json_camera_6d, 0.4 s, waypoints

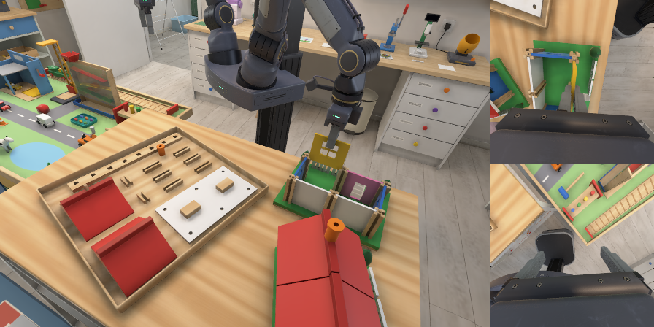R -412 -573 1105, -4 76 65, -49 -58 65, 110. L 233 -56 709, -5 77 64, 50 -54 68, 5. Base. Camera 1345, 4 -76 -65
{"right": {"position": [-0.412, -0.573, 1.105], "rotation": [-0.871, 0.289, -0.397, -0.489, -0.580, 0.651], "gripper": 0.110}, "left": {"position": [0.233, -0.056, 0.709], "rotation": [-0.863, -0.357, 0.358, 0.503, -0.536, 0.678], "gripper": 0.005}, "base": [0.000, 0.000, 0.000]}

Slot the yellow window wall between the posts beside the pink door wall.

{"right": {"position": [-0.411, -0.573, 1.105], "rotation": [-0.871, 0.289, -0.397, -0.489, -0.579, 0.652], "gripper": 0.110}, "left": {"position": [0.232, -0.037, 0.726], "rotation": [-0.864, -0.351, 0.362, 0.503, -0.542, 0.673], "gripper": 0.000}, "base": [0.000, 0.000, 0.000]}
